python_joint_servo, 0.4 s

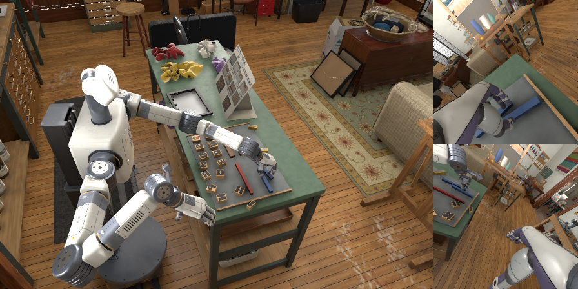R joints 84 95 -54 129 -92 83 -144, 403 -382 269, 0 0 -100, 100 0 0, 96, tips 15 -12 123, 21 106 124, 4 106 125, -13 107 122, -28 104 102. L joints 74 -7 -63 40 26 -75 59, 750 -25 62, 0 0 -100, -97 -25 0, 25, tips 15 -27 124, 24 -66 126, 6 -66 125, -10 -40 66, -21 -39 59. Torso joints 661. Base. Camera 403 -1016 1249, 7 71 -70, 100 -7 3
right.servo_j([1.475, 1.655, -0.943, 2.257, -1.598, 1.448, -2.519])
right.gripper.move(0.096)
right.move_thumb(0.015, -0.012, 0.123)
right.move_index(0.021, 0.106, 0.124)
right.move_middle(0.004, 0.106, 0.125)
right.move_ring(-0.013, 0.107, 0.122)
right.move_little(-0.028, 0.104, 0.102)
left.servo_j([1.294, -0.127, -1.099, 0.694, 0.462, -1.305, 1.029])
left.gripper.move(0.025)
left.move_thumb(0.015, -0.027, 0.124)
left.move_index(0.024, -0.066, 0.126)
left.move_middle(0.006, -0.066, 0.125)
left.move_ring(-0.010, -0.040, 0.066)
left.move_little(-0.021, -0.039, 0.059)
torso.move(0.661)
base.move(0.000, 0.000, 0.000)

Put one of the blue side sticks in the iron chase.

right.servo_j([1.473, 1.656, -0.945, 2.257, -1.599, 1.445, -2.519])
left.servo_j([1.286, -0.121, -1.179, 0.676, 0.510, -1.256, 1.066])
left.gripper.move(0.024)
left.move_thumb(0.015, -0.028, 0.124)
left.move_index(0.023, -0.066, 0.126)
left.move_ring(-0.010, -0.040, 0.065)
